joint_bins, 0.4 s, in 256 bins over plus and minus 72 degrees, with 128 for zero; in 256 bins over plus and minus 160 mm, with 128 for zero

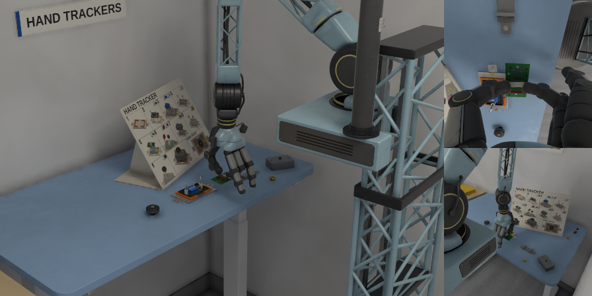R joints -4 45 9 137 57 -10 137, 473 86 916, 6 -2 -100, -100 5 -6, 22, tips 0 -26 159, 30 95 176, 0 19 161, -30 102 174. Torso joints 692. Base. Camera -758 1565 1791, 60 -71 -38, -77 -64 0

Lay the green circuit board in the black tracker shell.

107 125 113 120 142 139 123 12 128 128 128 128 128 128 128 128 128 128 128 128 128 128 128 128
